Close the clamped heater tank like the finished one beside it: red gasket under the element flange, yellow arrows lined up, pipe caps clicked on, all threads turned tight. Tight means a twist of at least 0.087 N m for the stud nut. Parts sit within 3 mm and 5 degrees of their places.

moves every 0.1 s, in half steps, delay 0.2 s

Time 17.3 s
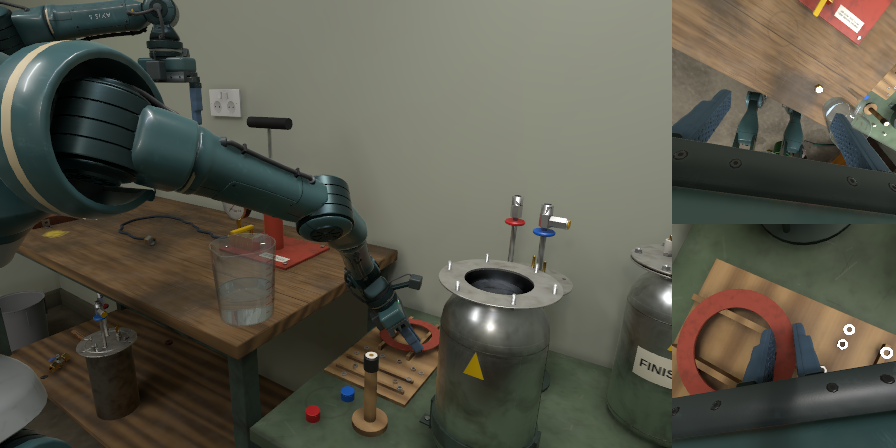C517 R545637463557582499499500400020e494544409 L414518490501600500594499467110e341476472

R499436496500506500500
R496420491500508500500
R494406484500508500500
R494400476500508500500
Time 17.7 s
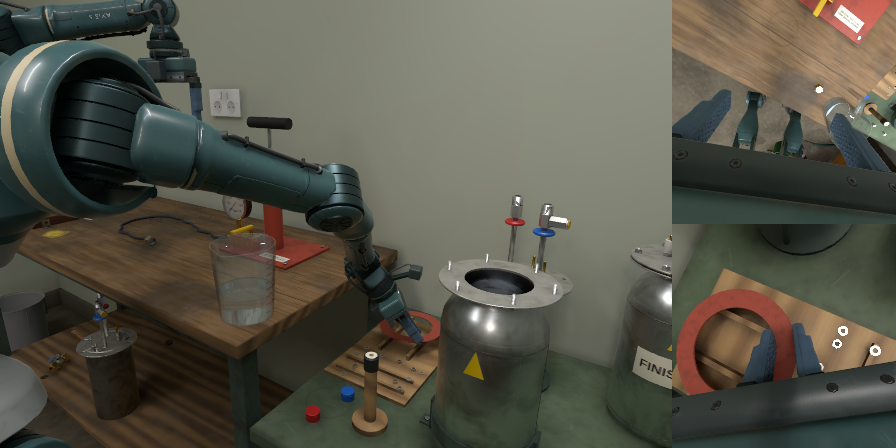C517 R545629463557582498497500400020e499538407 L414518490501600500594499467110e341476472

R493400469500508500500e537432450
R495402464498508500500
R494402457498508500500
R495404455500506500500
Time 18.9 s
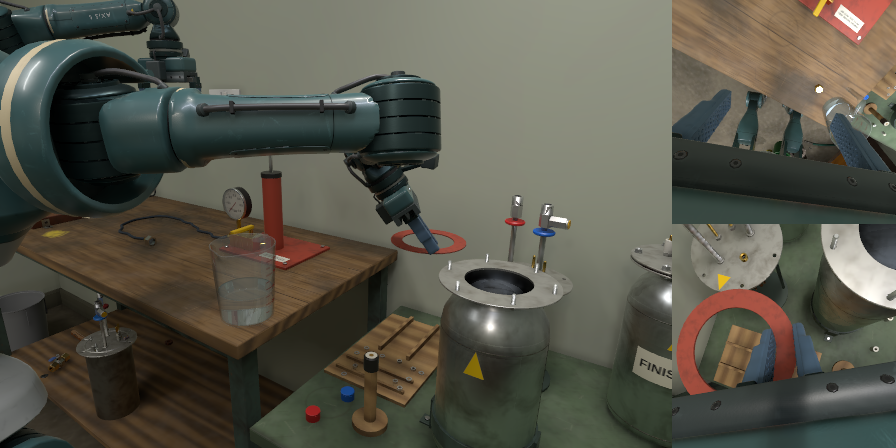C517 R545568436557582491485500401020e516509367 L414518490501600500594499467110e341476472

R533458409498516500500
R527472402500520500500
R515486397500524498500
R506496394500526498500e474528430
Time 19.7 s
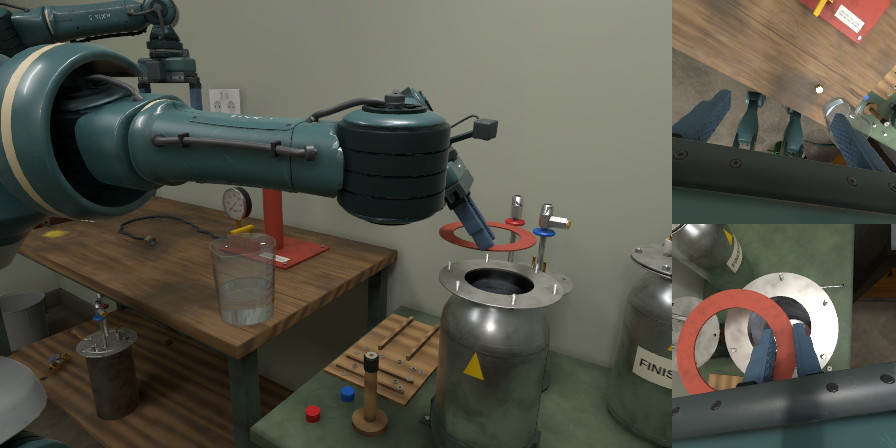C517 R554554395552582477459500409020e509516335 L414518490501600500594499467110e341476472

R498518485
R500506498498502500500
R500500500
hold
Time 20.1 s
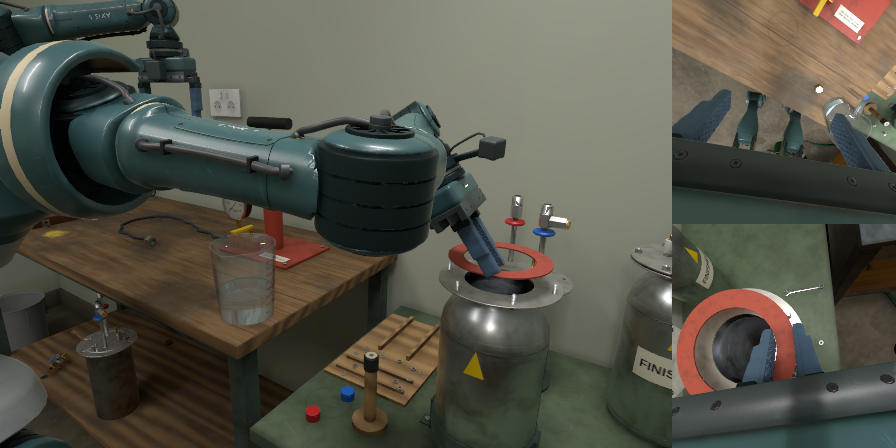C517 R552559385549582471449500414020e506519329 L414518490501600500594499467110e341476472

R500502500
R502512500
R504522501
R501526502
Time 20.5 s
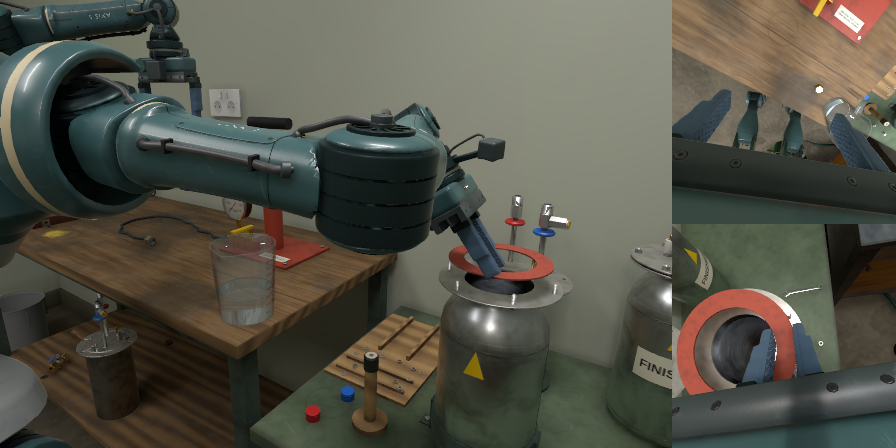C517 R553559385549582470449500414020e506518329 L414518490501600500594499467110e341476472

R500524500
R500520500502500500500
R500518500
R500512500
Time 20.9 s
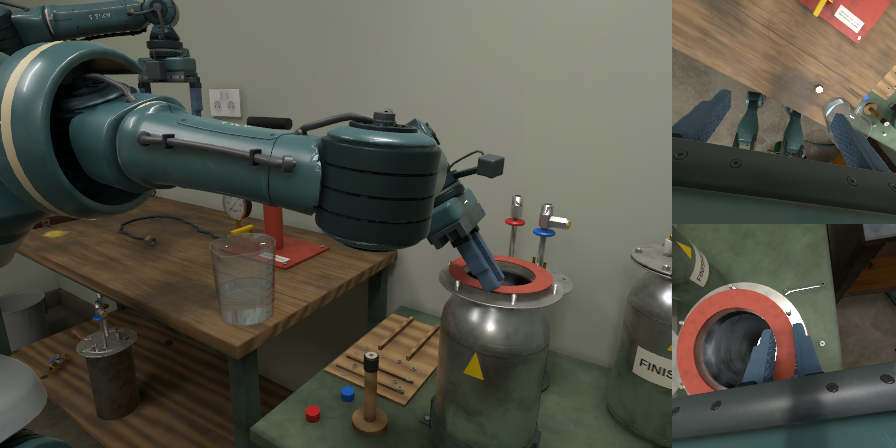C517 R553565385549582470448500414020e506518329 L414518490501600500594499467110e341476472

hold
hold
R500500500500500500511
hold
hold
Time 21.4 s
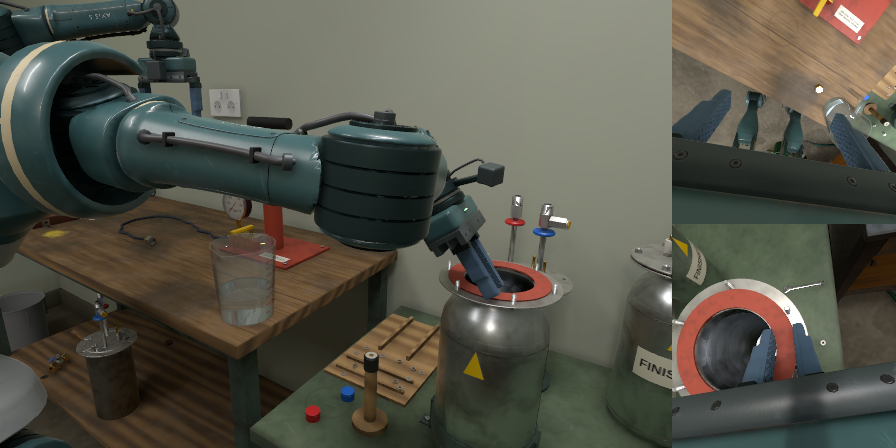C517 R553567385549582471448500414020e506518329 L414518490501600500594499467110e341476472

hold
R500496500
R500480500
R500464500
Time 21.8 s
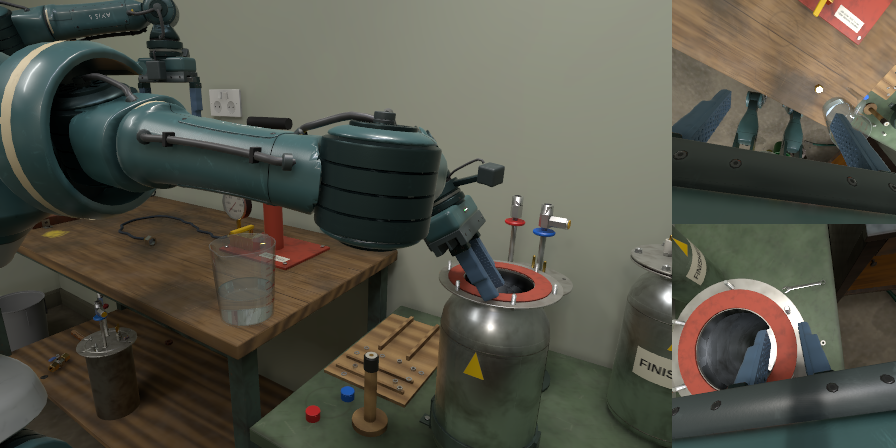C517 R553567385549582471448500414031e506518329 L414518490501600500594499467110e341476472

R502446500499496498500
R506430501495492495500
R514410503494486490500
R521396505493482486500e503502505
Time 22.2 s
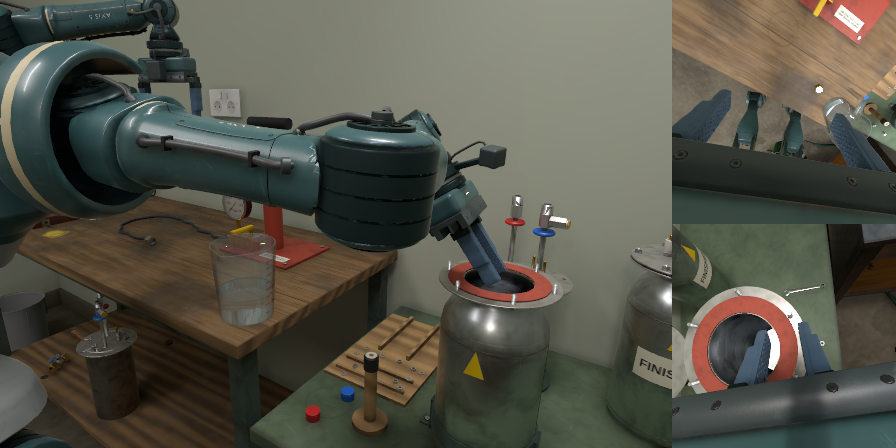C517 R553559385550582471450500414031e506518329 L414518490501600500594499467110e341476472

R529390507492480484500e508500516
R538390512490480481500
R543392517491478479500
R546394524493478480510
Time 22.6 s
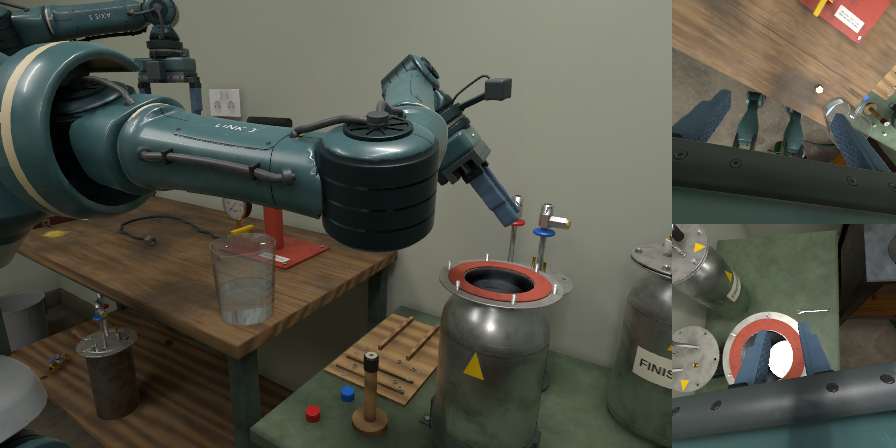C517 R557538386561575474461500408031e507518330 L414518490501600500594499467110e341476472

R545398534496478483500
R542404546497476487523
R533418564498478500500
R521434580501482513519
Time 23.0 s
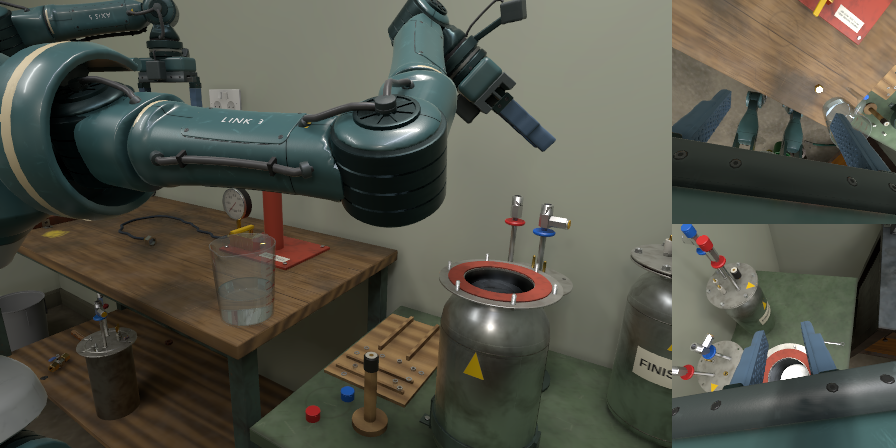C517 R567515391574565482477500403041e510514337 L414518490501600500594499467110e341476472

R504458592502488523500
R492480597504490532517e509446589
R485506599504492534500e503450587
R482524597502494533517
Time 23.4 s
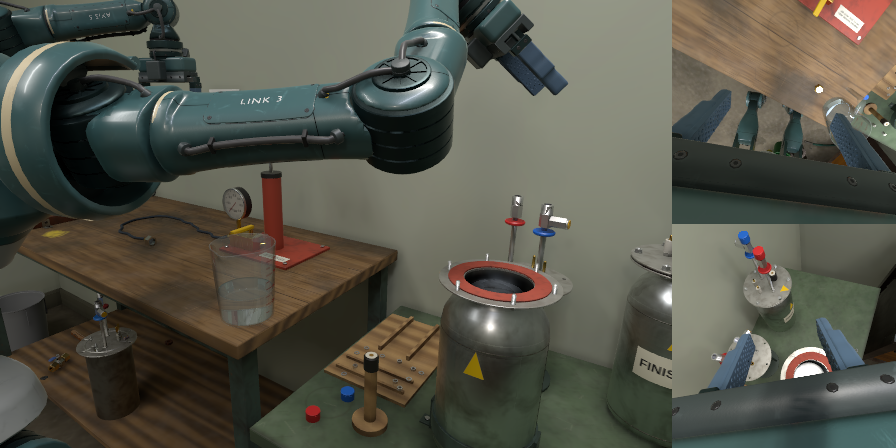C517 R572501407570571493491499400069e514505353 L414518490501600500594499467110e341476472

R485552593501492529500
R491568584501488519516
R503584569501484504500
R513594555502482492506
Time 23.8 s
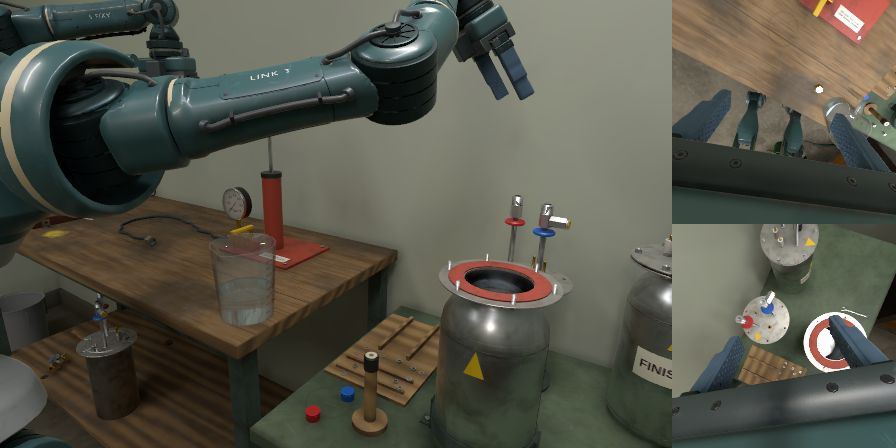C517 R568506429550586498497500400095e514497372 L414518490501600500594499467110e341476472

R521598538502480482500
R526598527502478474500
R527594517506478468500
R528590511508478467500
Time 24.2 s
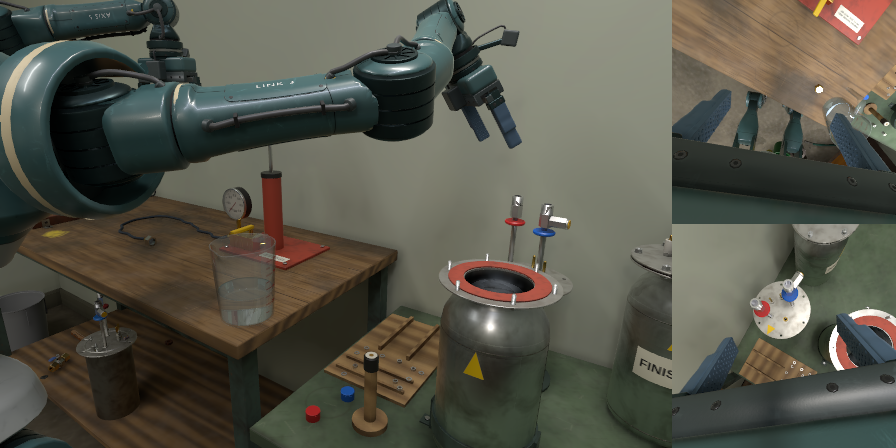C517 R570525442553585505510500400109e515504373 L414518490501600500594499467110e341476472

R527588507508478469500
R528588505508480469500
R526586502510482469500
R523584500511482474500
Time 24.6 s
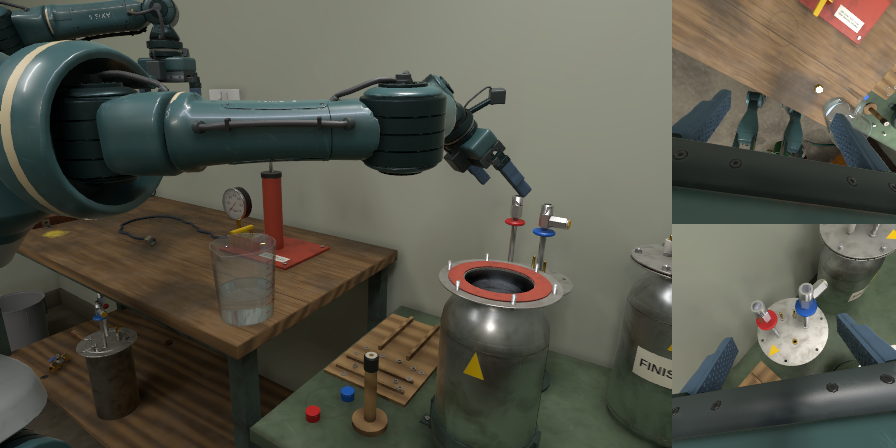C517 R577545444570569518525500403109e516511363 L414518490501600500594499467110e341476472

R513568499509484482500
R506548500505490489500
R502524500
R500506500500498498500
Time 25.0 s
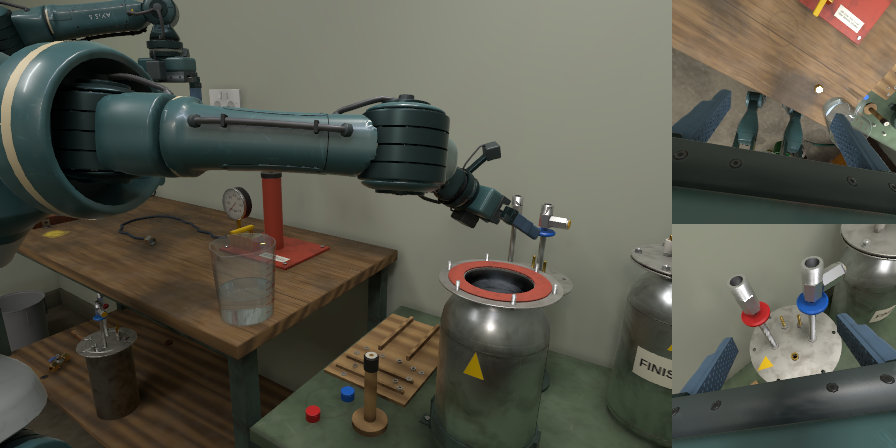C517 R582562444579552531536500407109e515516359 L414518490501600500594499467110e341476472

hold
R500500498
hold
hold
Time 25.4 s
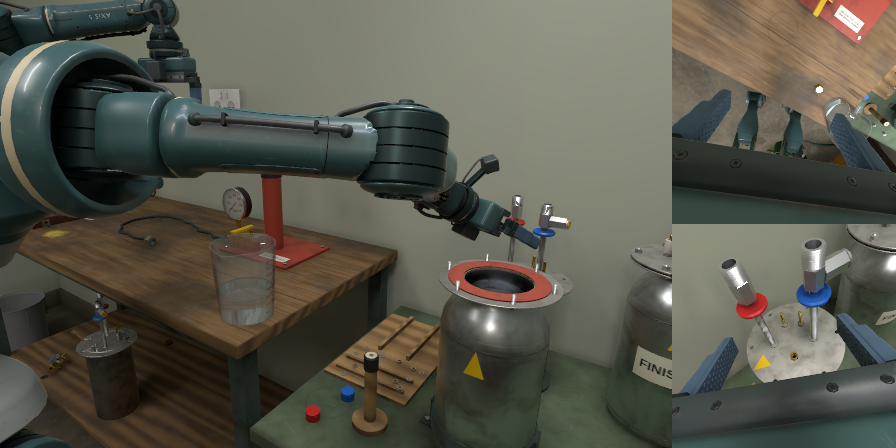C517 R583565444580550533538500408109e515516358 L414518490501600500594499467110e341476472

hold
R502498500
hold
R500500500
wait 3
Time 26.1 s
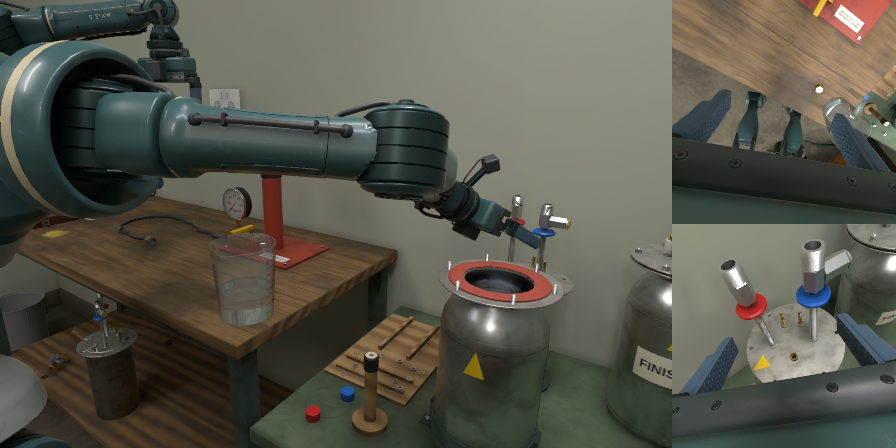C517 R583565444580550533538500408109e515516358 L414518490501600500594499467110e341476472

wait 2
R515506506500502500500
R530514512500504500500e503498530
R535518515500504500500e502504540
R535514515500504500500e501508537
R531518510
